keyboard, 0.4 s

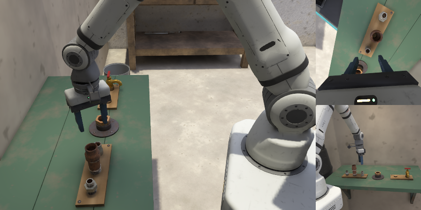R -186 506 615, 0 100 1, -86 0 -52, 60. Base. Camera 647, 0 58 81, 100 -1 0

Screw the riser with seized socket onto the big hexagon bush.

> d2 r3 s53 q35
